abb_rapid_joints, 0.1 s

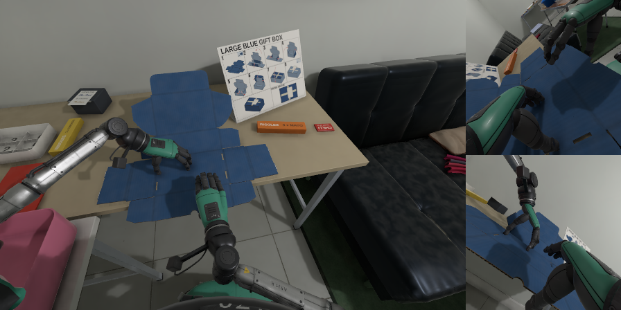R joints 12 17 -70 107 -61 -53 78, 378 110 825, 62 22 -75, 71 25 66, 96, tips 15 -12 123, 21 106 124, 4 106 125, -13 107 122, -28 104 102. L joints 33 50 -36 89 88 -67 -60, 479 235 816, 1 -1 -100, -28 96 -1, 84, tips 15 3 124, 21 -95 126, 4 -95 125, -12 -97 121, -28 -97 106. Torso joints 281. Base. Head 3 45. Camera 117 4 1332, 65 4 -76, 6 -100 -1
T_ROB_R: MoveAbsJ [11.5,17.5,-70.2,106.8,-61.4,-53.4,78.2], vmax, fine, tool0;
T_ROB_R: g_MoveTo 96.0;
T_ROB_R: Set_thumb [15.3,-12.0,122.9];
T_ROB_R: Set_index [21.0,105.9,124.2];
T_ROB_R: Set_middle [4.3,106.5,125.1];
T_ROB_R: Set_ring [-12.5,106.8,121.6];
T_ROB_R: Set_little [-28.2,104.4,102.2];
T_ROB_L: MoveAbsJ [32.8,50.5,-35.7,88.8,87.9,-66.7,-60.0], vmax, fine, tool0;
T_ROB_L: g_MoveTo 83.6;
T_ROB_L: Set_thumb [14.8,3.3,124.3];
T_ROB_L: Set_index [20.9,-95.3,125.7];
T_ROB_L: Set_middle [4.3,-95.3,124.9];
T_ROB_L: Set_ring [-12.3,-96.5,121.5];
T_ROB_L: Set_little [-27.5,-97.3,106.0];
Set_torso [280.7];
Set_base [0.0,0.0,0.0];
Set_head [3.5,44.6];

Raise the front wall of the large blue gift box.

T_ROB_R: MoveAbsJ [11.7,17.2,-70.1,106.8,-61.0,-53.4,77.8], vmax, fine, tool0;
T_ROB_R: Set_thumb [15.9,-11.1,123.7];
T_ROB_R: Set_index [21.1,105.6,124.3];
T_ROB_R: Set_ring [-12.6,106.7,121.6];
T_ROB_R: Set_little [-28.2,104.3,102.2];
T_ROB_L: MoveAbsJ [32.6,50.3,-35.9,88.2,87.8,-66.6,-60.3], vmax, fine, tool0;
T_ROB_L: g_MoveTo 83.2;
T_ROB_L: Set_thumb [15.1,2.6,124.5];
T_ROB_L: Set_index [21.1,-94.6,125.9];
T_ROB_L: Set_middle [4.4,-96.0,125.3];
T_ROB_L: Set_ring [-12.3,-96.7,121.5];
T_ROB_L: Set_little [-27.4,-96.5,106.0];
